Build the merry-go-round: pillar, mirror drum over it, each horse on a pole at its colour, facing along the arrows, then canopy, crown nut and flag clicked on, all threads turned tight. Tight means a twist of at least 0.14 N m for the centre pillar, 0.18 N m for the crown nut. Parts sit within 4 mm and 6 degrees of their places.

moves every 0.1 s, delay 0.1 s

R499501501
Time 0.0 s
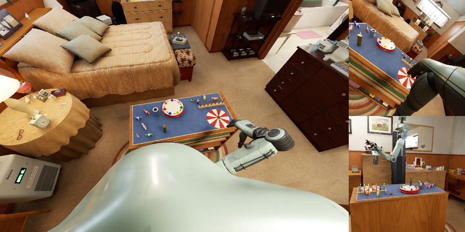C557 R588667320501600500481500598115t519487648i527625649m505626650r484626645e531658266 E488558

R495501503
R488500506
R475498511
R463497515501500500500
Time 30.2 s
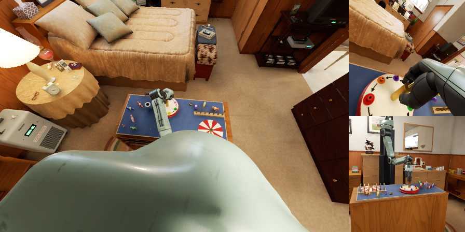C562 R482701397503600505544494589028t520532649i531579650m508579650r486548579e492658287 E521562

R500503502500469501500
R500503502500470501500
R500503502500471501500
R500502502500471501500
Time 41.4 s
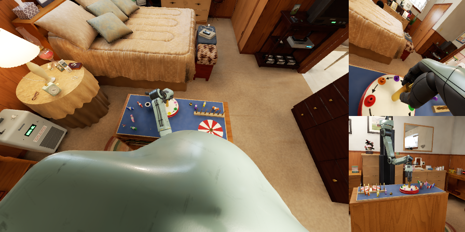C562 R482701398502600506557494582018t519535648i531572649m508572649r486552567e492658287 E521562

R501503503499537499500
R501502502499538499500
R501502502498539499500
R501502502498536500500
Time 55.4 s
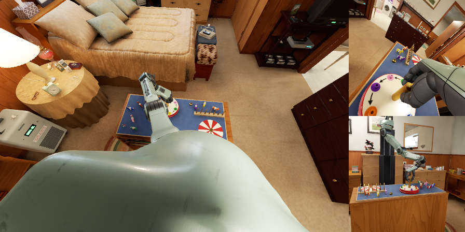C562 R482702397506600500595495471018t518535649i531573650m507573650r486551567e476625327 E521562

R501503503498488500500t501499500m500501500
R500503502499480500500i500502500
R500503501499474500500t501500500m500501500
R500503500499471500500t500498500i500504500m500503500
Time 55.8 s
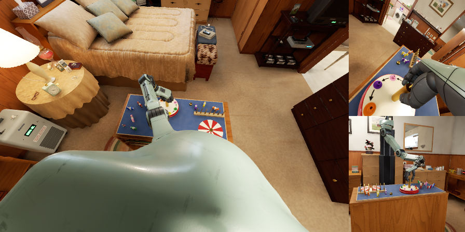C562 R482701398506600500600494492022t519532649i531574650m507574650r486551567e477632321 E521562

R500503500500471500500t499497500m500503500
R501503501500468500500t499497499
R500503502500463500500t500500499i500502500m500503500r500499503
R500503502500460500500t501502500r500497507
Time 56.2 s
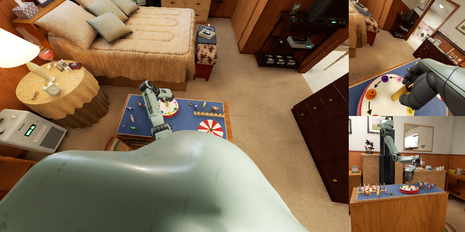C562 R482701397505600502592494539029t518530648i531578650m507577650r486551568e482647305 E521562

R500503501500461500500m501502500r500497508
R500502501501464500500i500501500r500499507
R500502502501465501500r500500505
R500503502500467501500t500501500
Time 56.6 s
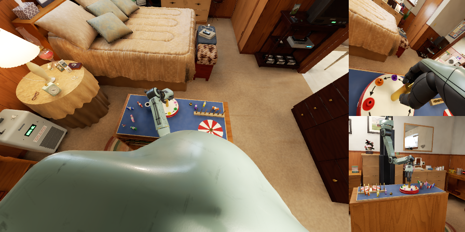C562 R482701397504600505556494583029t519532649i531579650m508580650r486548577e490657290 E521562

R500503502500469501500
R500503502500470501500
R500503502500470501500
R500503501500471501500
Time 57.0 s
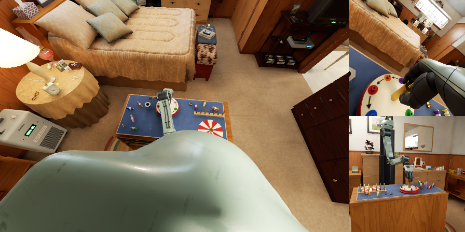C562 R482701397501600506512494599028t519532649i531579650m508580650r486548579e496660283 E521562

R500502502500471501500
R500502502500471501500r500500501
R500503502500471501500
R500503502500470501500
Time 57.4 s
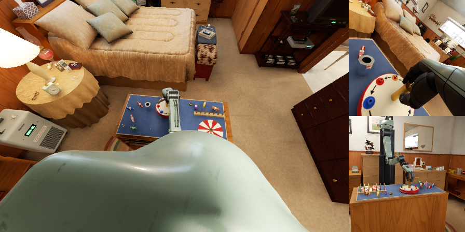C562 R482701397499600506468494595028t519532649i531579650m508580650r486548579e501660284 E521562

R501502502499469501500
R501502503499468501500i500501500
R501503503499467501500t500504500i500498500m500496500
R500502502499465500500t500505500i500497500m500495500
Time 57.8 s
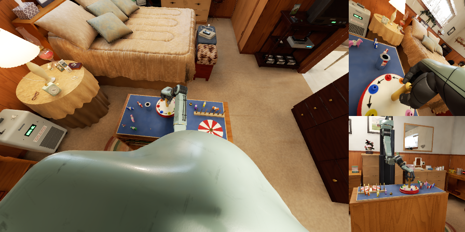C562 R482702397496600505428494569028t519532649i531580650m508580650r486548580e505656293 E521562

R500502502499463500500t500505500i500496500m500495500
R501502503499463501500t500499500i500496501m500495500
R501502504499465501500i500496501m500499500
R500502504499476500500i500495500
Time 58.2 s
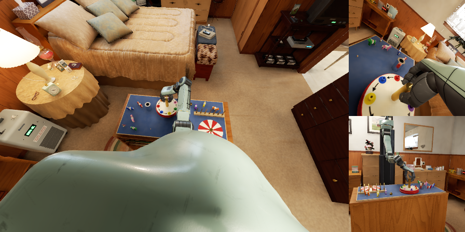C562 R482702397494600503403493521022t520534649i531575650m508574650r486548580e508646310 E521562

R500502503499489500500i500493499m500501499
Rt500507499i500497499m500497499
Rt501514497i499495498m500494498r500500497
Rt502519495i498494497m499492497r500500496
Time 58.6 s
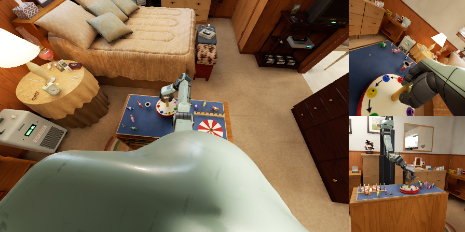C562 R482702397494600501400494505020t519533649i531572650m508574650r486548580e509639319 E521562

Rt502514496i499495498m499494498
R500502503i499494498r500500497
R500502503500510500500t501514496i499493498m500493498r500500497
R500502503500523500500t501513497i499494499r500500497
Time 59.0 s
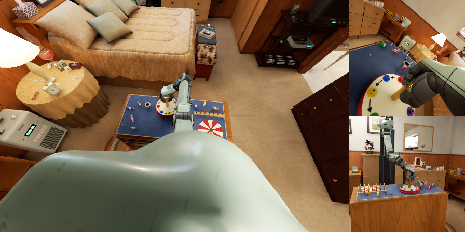C562 R482702397494600501400494508018t520535649i531572650m508573650r486549575e509639318 E521562

R500502502500533500500m500494498r500501497
R500502502500537500500t501515496i499493498r500501497
R500502502500538500500t501517495m500492497r500501497
R500502502500536500500t502519495i498492497r500501497
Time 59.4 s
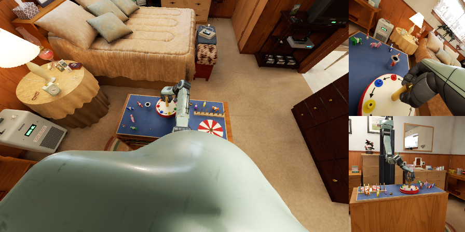C562 R482702397495600503416494555018t520535649i531572650m508573650r486550571e507651303 E521562

R500502502500534500500m500491496
R500502502500532500500r500501498
R500502502500531500500r500502499
R500502502500530500500
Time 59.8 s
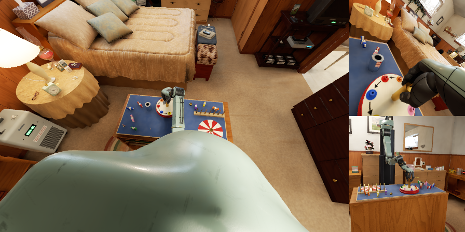C562 R482702397497600505454494589018t520535649i531572650m509573650r486551568e503658289 E521562

R500502502501529500500
R500502502500528499500
R500502502500528499500
R501502503500529500500
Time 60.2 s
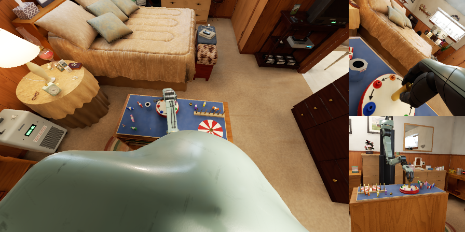C562 R482702397500600506497494600018t520535649i531572650m509573650r486552568e499660283 E521562

R501502502500530500500
R501502502500531500500
R501502502500532500500
R501502502499533499500
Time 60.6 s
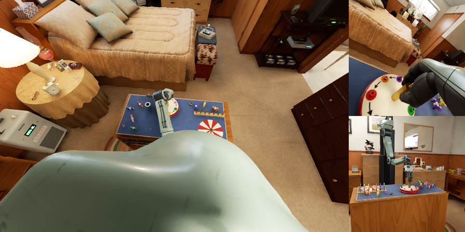C562 R482702397502600506542494591018t520535649i531572650m509573650r486552568e495659284 E521562

R501502502499535499500
R501502502499536500500
R501502502499538500500
R501502502499539499500
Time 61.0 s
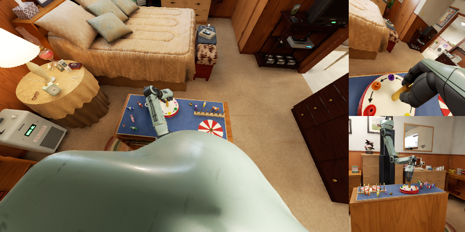C562 R482702397504600504582494557018t520535649i531572650m509573649r486552568e488654294 E521562

R501502502499538499500
R501502502499533500500
R501502502499529500500
R501502503499528500500
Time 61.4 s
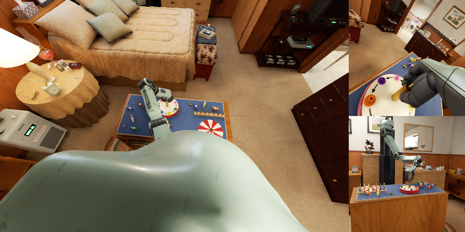C562 R482702397506600502600494507018t520535649i531572650m509573650r486552568e480642311 E521562

R501503504499525500500
R500503505499522501500t502516495i499494498m499493497
R500503505499514501500t501507499i500498500m500497499
R500504505499504501500t501500500i500501500m501500500
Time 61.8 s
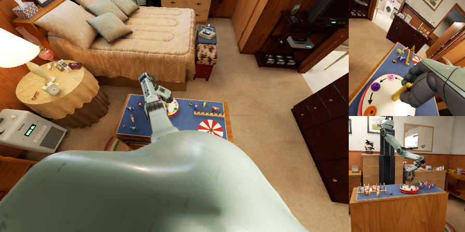C562 R482702397506600499596494472018t520535649i531572650m508573650r486552568e476626326 E521562

R500503504499492500500t500499500m500501500
R500503503500483500500i500501500m500501500
R500503502500477500500t500500499i500501500m500501500
R500503501500473500500t500499500i500503500m500502500
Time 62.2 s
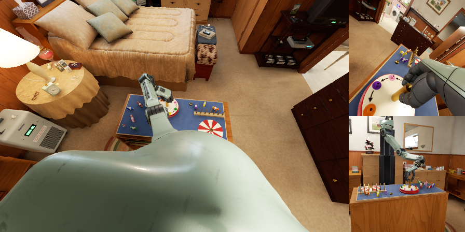C562 R482702398506600500599494487022t520532649i531573650m509575650r486552568e477630323 E521562

R500503501500471500500t500497500i500506500m500505500r500499502
R500503501500470500500t500497500i500506500r500497507
R500503501500466500500t500499500r500497508
R500504502500462500500t500502500r500498508
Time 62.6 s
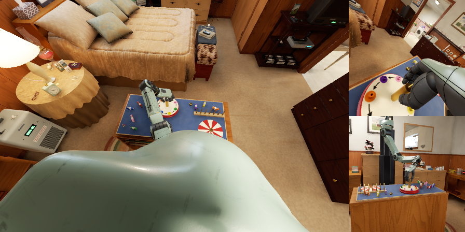C562 R482701397505600502595494531030t520530649i531579650m509579650r487550572e481645307 E521562

R500503502501461500500r500499505
R500502501501463500500
R500502501501465501500r500500502
R500503502500466501500
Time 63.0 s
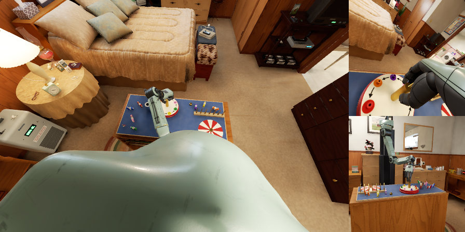C562 R482702397504600504562494578029t520532649i531580650m509580650r487548579e489656291 E521562

R500503502500468501500
R500503502501470501500
R500503502501471501500
R500503502500471501500
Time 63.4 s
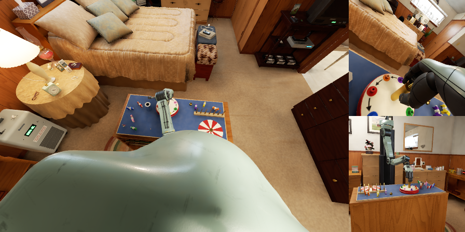C562 R482702397502600506519494598029t520532649i531580650m509580650r487548580e496660283 E521562

R500502503500471501500
R500502503500472501500
R500502502500472501500
R500503502499471501500
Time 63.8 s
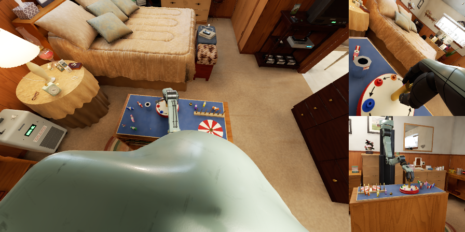C562 R482702397499600506476494597029t520532649i531580650m509580650r487548580e500660283 E521562

R500503502499470501500
R500502502499469501500
R500502502499468501500t500503500i500498500m500498500
R501502502499466501500t500506500i500495500m500495500
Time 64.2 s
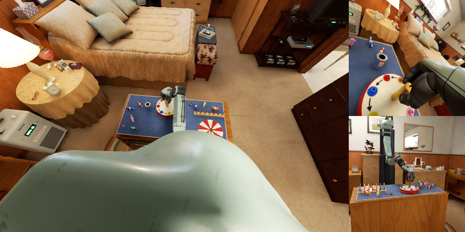C562 R482702397497600505435494576029t520532649i531580650m509580650r487548580e504657291 E521562

R501503502499463500500t500506500i500495500m500495500
R500503503499462500500t499500500i500494500m500494500
R500502503499464501500i500494500m500499500
R500502503499468501500t499500499i500494500
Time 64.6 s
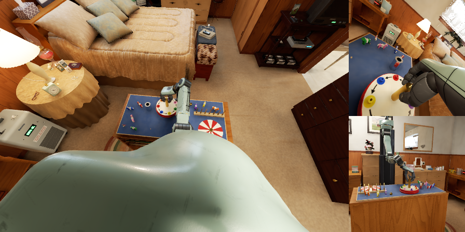C562 R481702397495600503405494530021t520534650i531574650m509574650r487548580e508648307 E521562

R501502503499480500500t500508498i499498499m499497499
R501502503499492500500t501515497i499497498m499493498r500500497
Rt501521495i498493497m499491497r500500496
Rt501516496i499494498m500494497
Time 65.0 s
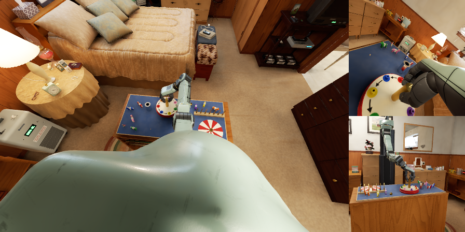C562 R482702397494600501400494505019t520535649i531572650m508574650r487549578e509639318 E521562

Rt500514496m500493497r500500497
Rr500500497
R500502503500502500500r500500497
R500502503500514500500r500501497
R499502503500527500500r500501497
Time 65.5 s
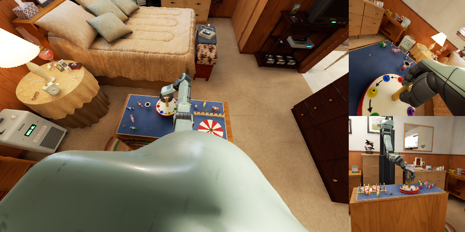C562 R482702397494600500400494507018t520536649i531572650m508574650r487549573e509639318 E521562

R499502503500534500500t501515496i499494498r500501497
R499502503500538500500t501517495i499493498m500492497r500501497
R500502503501538500500t501519494i498492497m500491496
R500502503501536500500t501520494r500501498
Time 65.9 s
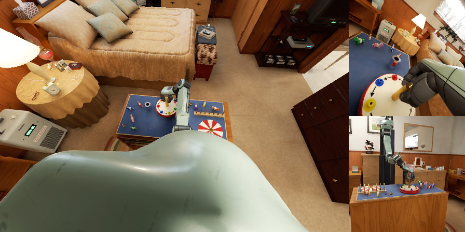C562 R481702397495600502415495552018t520535649i531572650m508574650r486550570e507651302 E521562

R500502503501534500500r500501498
R500502503501532500500r500501499
R500502503500530500500
R500502503500529500500
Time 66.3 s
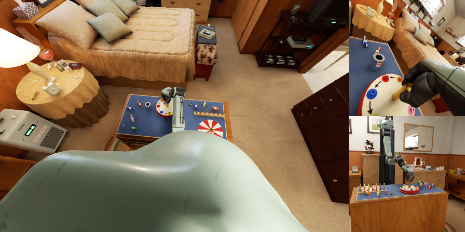C562 R481702397497600505452494588018t520536649i531572650m509573650r486551567e503658288 E521562

R501502503501529499500
R501502503501529499500
R501502503500529499500
R501502503500529500500
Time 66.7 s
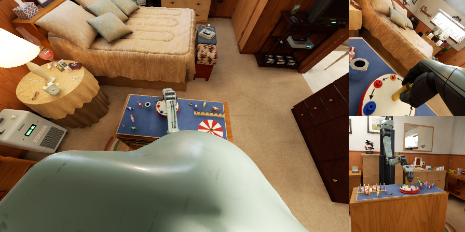C562 R482702397499600506495494600018t520536649i530572650m509573650r486551567e499660283 E521562

R501502503500530500500
R501502503500531499500
R501502503499532499500
R501502503499534499500
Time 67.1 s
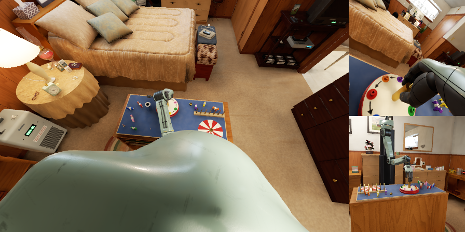C562 R482702398502600506539494592018t520536649i530571650m509573650r486551567e494659285 E521562

R501502502499536499500
R501502502499537499500
R501502502499538499500
R502502502499539499500
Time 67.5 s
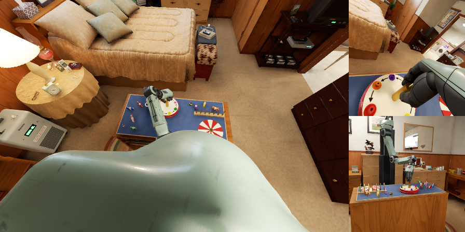C562 R482702398504600504581494559018t520536649i530571649m509574650r486551567e487653296 E521562

R502501502499536500500
R501501502499532500500
R501502502499529500500
R501502502498527500500
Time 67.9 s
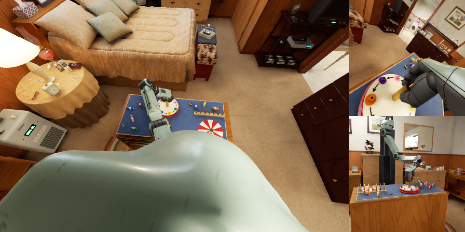C562 R482702397506600502599494509018t519536649i530571650m509574650r486551567e480641312 E521562

R501503504498524500500
R500503505499520500500t502514496i499495498m499493497
R500503504499511500500t501504499i500499499m500498499
R500503504499501500500t500499500i500501500m501500500
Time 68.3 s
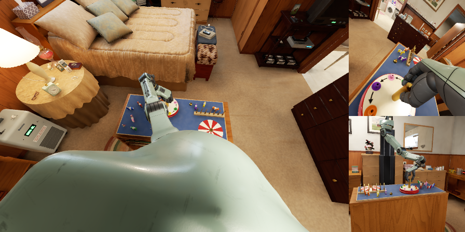C562 R482702398506600499596494473018t519536649i530572649m508574650r486551567e476624327 E521562

R500503503499490500500m500501500
R500503502499481500500t500500499i500501500m500501500
R500503501500475500500t500500499i500501500m500501500
R500503501500472500500t500498500i500503500m500504500
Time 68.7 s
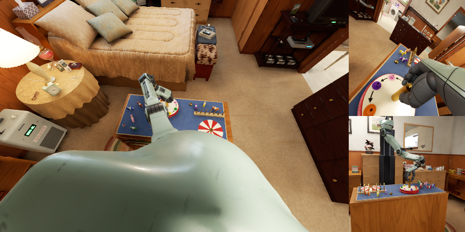C562 R482702398506600499599494485022t520533649i531573649m508575650r486551567e477630322 E521562

R500503501500471500500t499496500i500504500m500504500
R500503501500469500500
R500503502501464500500t500499500i500503500m500502500r500499503
R500503502501461500500t500502500i500502500r500499506
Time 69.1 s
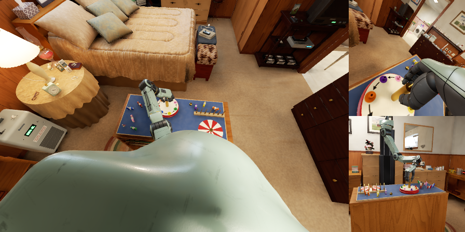C562 R482702397505600501596495529029t519530649i531577649m509579650r486551567e482646306 E521562

R500502501501462500500t500503500i500502501r500499506
R500502501501464500500r500499507
R500503502500464500500i500501500r500499506
R500503502500466501500r500499505
